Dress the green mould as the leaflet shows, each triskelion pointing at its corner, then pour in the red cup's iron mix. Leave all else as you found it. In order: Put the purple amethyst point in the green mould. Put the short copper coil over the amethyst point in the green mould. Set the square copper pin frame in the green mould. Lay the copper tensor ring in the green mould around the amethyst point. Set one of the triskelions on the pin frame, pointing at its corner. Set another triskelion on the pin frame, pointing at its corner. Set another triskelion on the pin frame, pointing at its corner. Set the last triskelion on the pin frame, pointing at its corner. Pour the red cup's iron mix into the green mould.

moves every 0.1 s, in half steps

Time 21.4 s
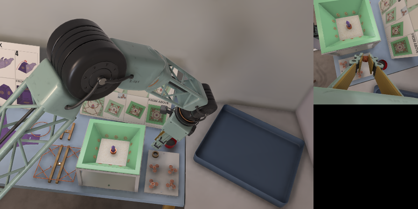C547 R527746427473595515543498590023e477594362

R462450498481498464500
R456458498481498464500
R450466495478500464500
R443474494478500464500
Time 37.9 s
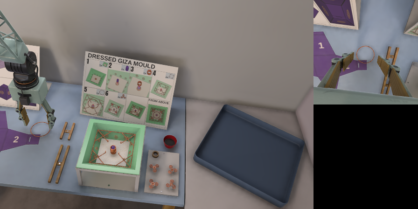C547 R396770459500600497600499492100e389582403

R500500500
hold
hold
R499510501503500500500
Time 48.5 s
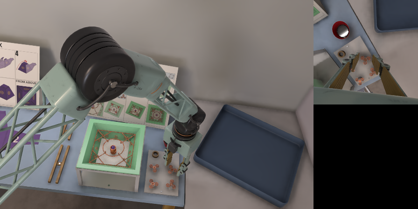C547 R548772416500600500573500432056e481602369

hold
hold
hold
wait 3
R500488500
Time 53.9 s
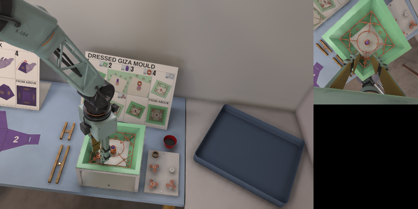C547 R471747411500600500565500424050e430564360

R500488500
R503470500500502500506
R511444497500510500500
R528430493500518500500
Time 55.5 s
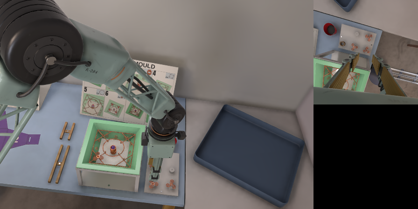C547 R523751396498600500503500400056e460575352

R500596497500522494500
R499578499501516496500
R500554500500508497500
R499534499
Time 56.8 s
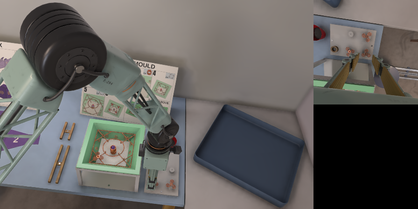C547 R523767396500600500493500400056e469585359

R499522499
R499522499
R500518500
R500512500
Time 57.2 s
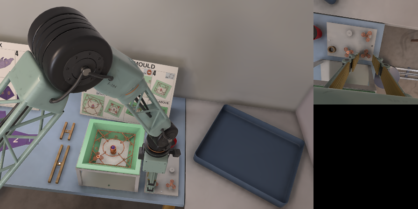C547 R523771396500600500493500400056e471587360

hold
hold
hold
R500500500500500500485
hold
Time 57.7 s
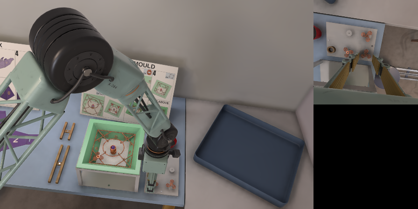C547 R523772396500600500493500400056e471588360

hold
hold
hold
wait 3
R500490500
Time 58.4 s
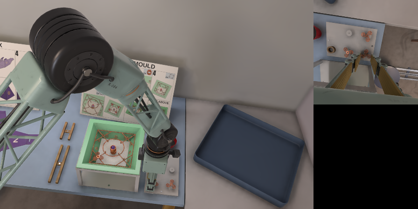C547 R523772396500600500493500400043e471588360

R500478500
R500466500500498500500
R500460500500494500500
R500442500500488500500
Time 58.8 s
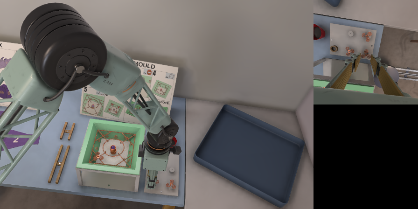C547 R523766396500600500495500400043e468584358

R500424500500480500500
R500404503500474500500
R496400507499470501500
R483406522499466501500
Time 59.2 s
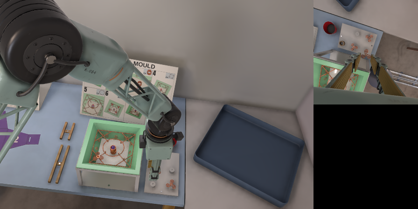C547 R523747396501600500512500401043e458574352

R467420540499462501500
R451448561499462501500
R439472577499464501500
R432492584499468501500
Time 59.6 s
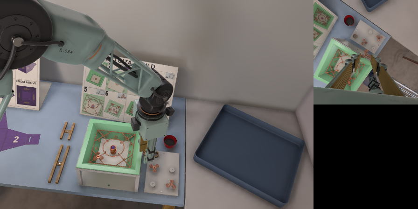C547 R515735406501600500535500406043e447569354

R431500586500470503500
R432504584501470501500
R436510580501470501500
R449526562503474503500
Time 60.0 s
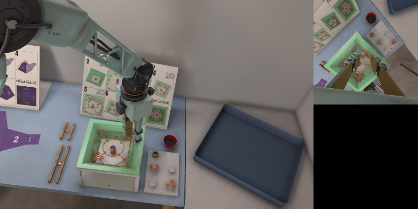C547 R499735425501600499558498418043e440570363

R467542543503480503500
R484542521
R493530507503496503500
R500514500
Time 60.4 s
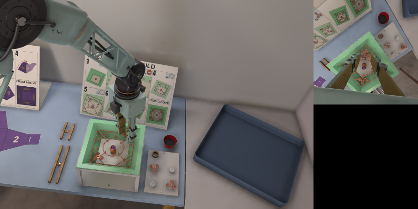C547 R494742431501600499565498424043e441573370

hold
hold
hold
hold
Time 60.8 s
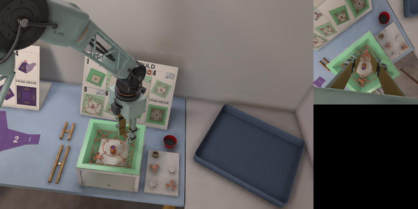C547 R495743431500600500565500424043e441574369

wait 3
R499502499
R499506499
R500510500
R500512500
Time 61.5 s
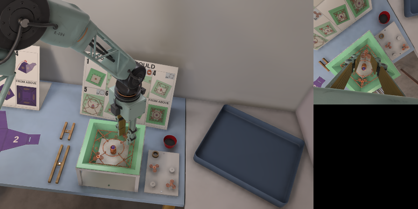C547 R494745431500600500565500424043e442574370

R500512500
R500512500
R500512500
R499508499
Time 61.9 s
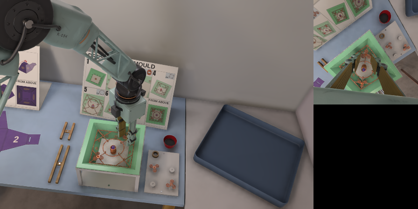C547 R494747431500600500565500424043e443575371

hold
R500500500
hold
hold
R500500500500500500507
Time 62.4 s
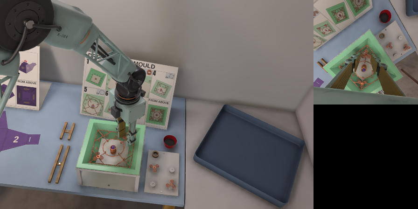C547 R494747431500600500565500424043e443575371

hold
hold
hold
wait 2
R500488500500502500500
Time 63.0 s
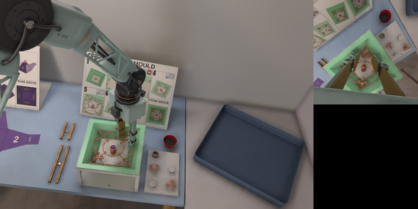C547 R494747431500600500565500424050e443575371

R503474500500504500506
R511454494500514500500
R525448487500524500500
R540458480500532500500
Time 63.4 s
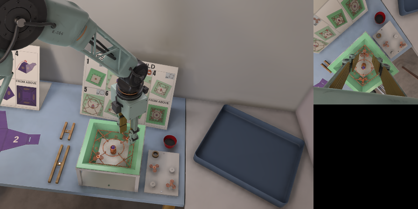C547 R496741430500600500560500420056e441572367

R553476475500536500500
R562494470499538501500
R565498467499538501500
R566502468499536499500
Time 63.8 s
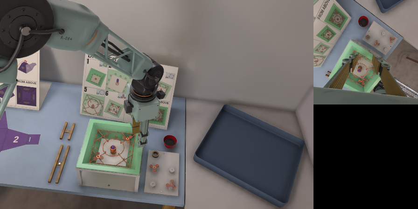C547 R509736424499600500533500406056e447573363

R564504468500536497500
R557512470500536497500
R551522473499536499500
R543532479499538499500
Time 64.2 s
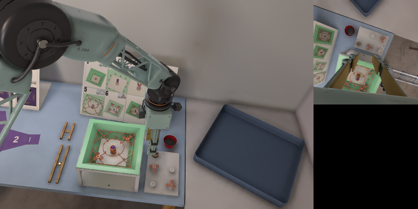C547 R521739418499600500507500400056e454576360

R536540484500538497500
R526550489500536497500
R519560491500536497500
R514568494500536497500
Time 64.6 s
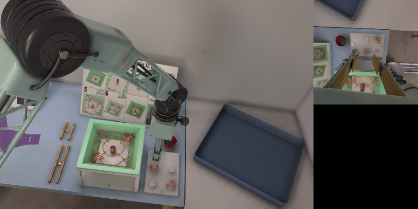C547 R527747415499600500483500401056e462582362

R508568494499534499500
R507566495499532499500
R506562497500528497500
R504544498501516499500
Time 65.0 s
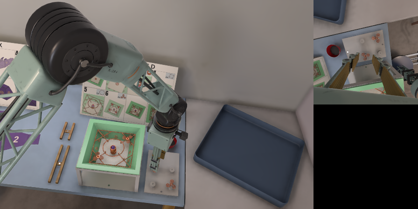C547 R529763414499600499457499410056e469589367

R503528500501506499500
R500512500
hold
R500500500
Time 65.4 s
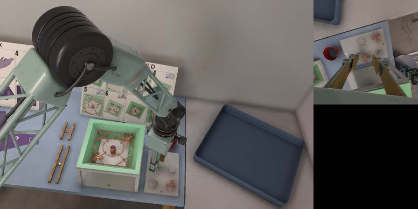C547 R529767414500600500455500411056e470591368

hold
hold
R499506499
R499514499
R499522499
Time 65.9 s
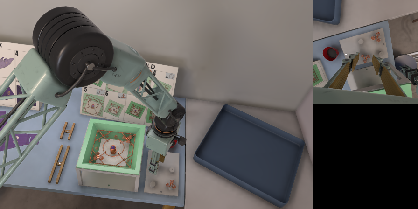C547 R529768414500600500455500411056e471592368

R500524500
R500518500
R500512500
hold
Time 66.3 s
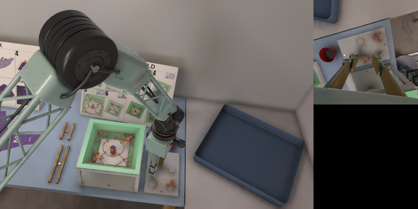C547 R529772414500600500455500411056e472594370

R500502500
hold
R500500500500500500485
hold
hold
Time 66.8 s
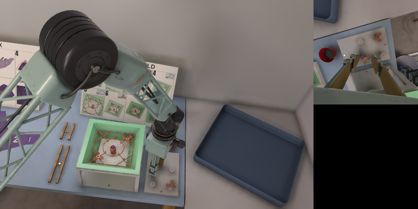C547 R529772414500600500455500411051e472594370

hold
hold
hold
R500490500
R500478500
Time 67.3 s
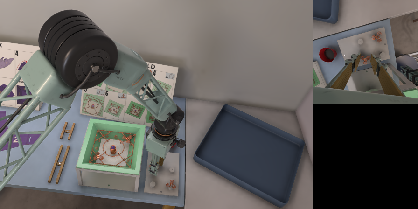C547 R529771414500600500455500411043e472594369

R500466500
R500458500500502500500
R500442500500506500500
R500422500500510500500
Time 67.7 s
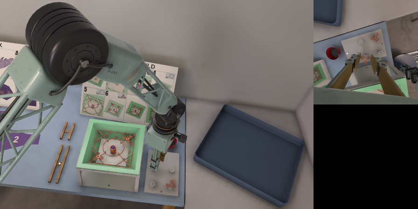C547 R529763414500600500453500412043e468588366

R496402502500512500500
R490398505499512501500
R468404512499516501500
R442420520499518501500
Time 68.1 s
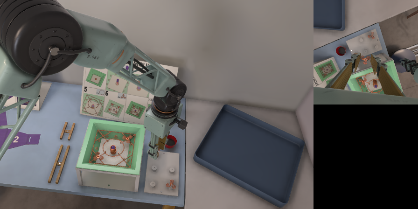C547 R525740415501600500443501418043e458578360

R415450528499516501500
R404476535499514501500
R397496536499514501500
R393500538500514503500
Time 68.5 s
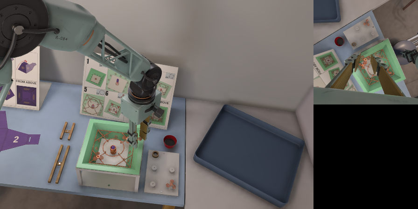C547 R507735421501600500436501423043e444570361

R391500537500512503500
R394502537500512503500
R396502535502512504500
R403506533500512506500
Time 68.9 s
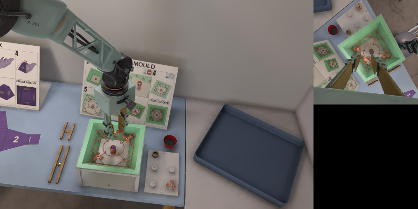C547 R482735429502600500428501431043e432566364

R423524525500510506500
R447542520502508504500
R475544510502506504500
R489530503
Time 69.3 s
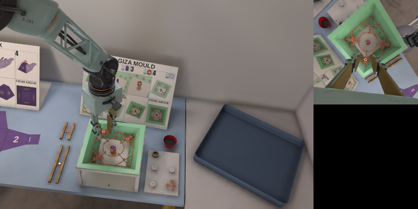C547 R473742433501600500424500435043e428568369

R499514499
R501506499
hold
hold
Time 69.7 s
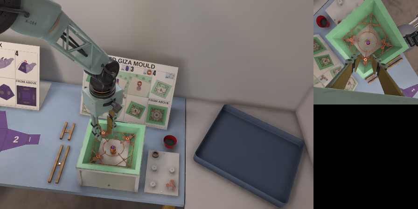C547 R473744433500600500424500435043e429569370

hold
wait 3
R499502499
R497504500
R499506501
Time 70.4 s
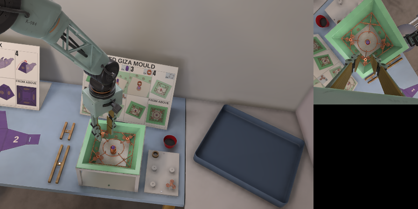C547 R472744433500600500424500435043e430569370

R500508500
R500508500
R500508500
R500508500
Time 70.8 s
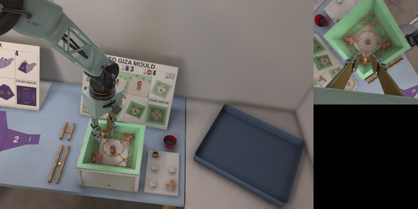C547 R472746433500600500424500435043e430570371

R500510500
R500508500
R500506500
hold
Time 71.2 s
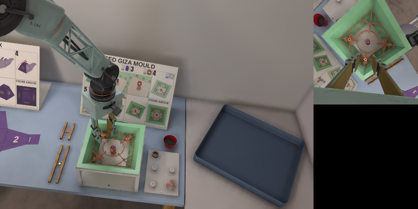C547 R472748432500600500424500435043e431570372

hold
hold
R500500500500500500507
hold
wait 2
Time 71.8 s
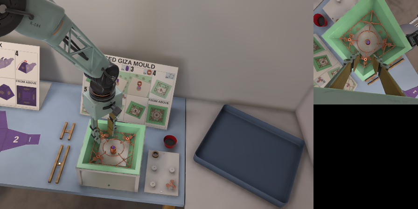C547 R472748432500600500424500435050e431571372

hold
hold
R500488500
R504472498500500500506
R519452491
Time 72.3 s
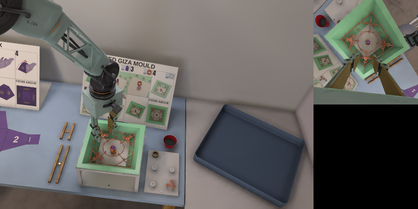C547 R473744432500600500424500435050e430569371

R540446480
R566464468500498500500
R586486459
R597500453
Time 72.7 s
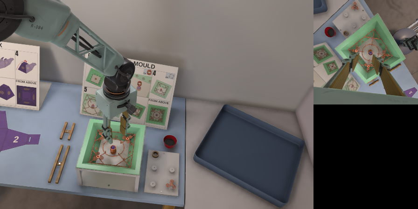C547 R488737425499600501425500434056e434567363

R597502450497498500500
R598500451
R600502452
R597502453
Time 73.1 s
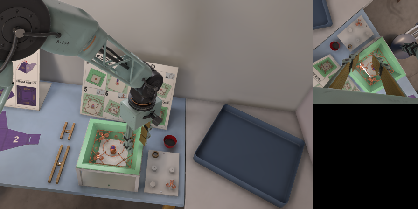C547 R506737416498600500426499433056e445570359

R597504453498498496500
R594516453
R591532456498498496500
R583554459
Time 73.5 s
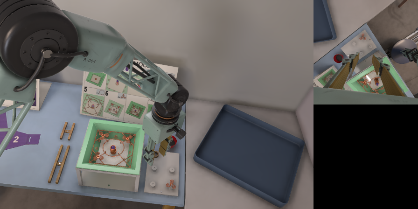C547 R525740407498600500426499432056e457575355

R575568465500498497500
R561582471
R551586476500498494500
R539580481
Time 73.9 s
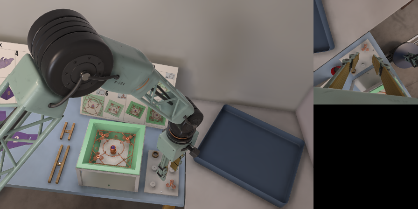C547 R540758400498600500427499431056e472586356

R528564484
R515546492
R506528497
R500514500
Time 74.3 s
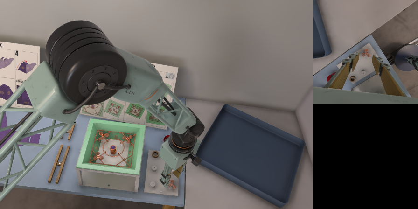C547 R543766398500600500427500431056e478592358

hold
hold
R500500500500500500500
R500500500
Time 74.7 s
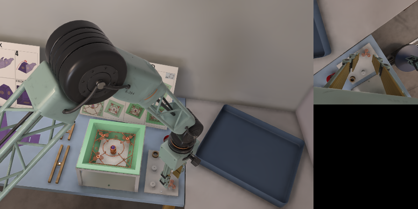C547 R543767398500600500427500431056e478592358

hold
hold
R500506500
R499514499
R499522499
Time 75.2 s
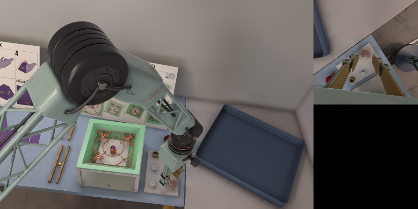C547 R543769398500600500427500431056e479593358

R499522499
R500518500
R500512500
hold
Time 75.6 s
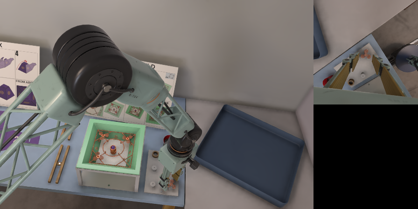C547 R543772398500600500427500431056e480595359

hold
R500500500500500500485
hold
hold
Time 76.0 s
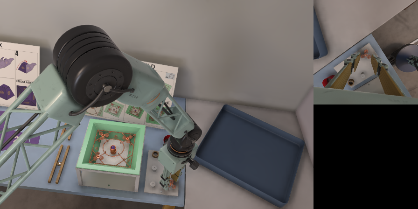C547 R543772398500600500427500431044e481595359

hold
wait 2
R500488500
R500476500
R497462500
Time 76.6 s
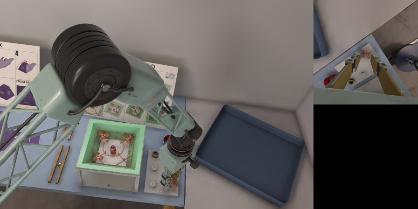C547 R543770398500600500427500431043e480594359

R493456502
R483436504
R472418507500502500500
R459402509
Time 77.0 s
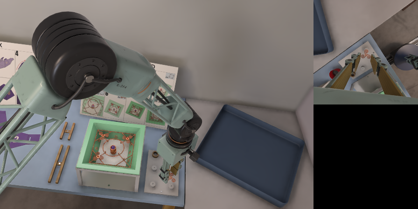C547 R539757399500600500427500432043e472585356

R451400512499502501500
R431416516
R412436520499502501500
R396464525
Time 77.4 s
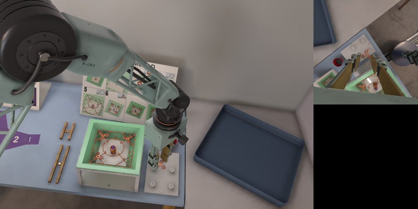C547 R526739402501600500426501433043e456573352

R388484526499502504500
R387498527499502504500
R391504525
R406514520500502503500
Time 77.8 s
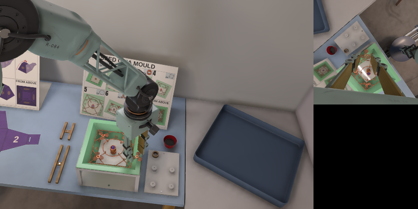C547 R502737407502600500425501434043e442566354

R433528515
R462532509
R483528504500500506500
R497516500
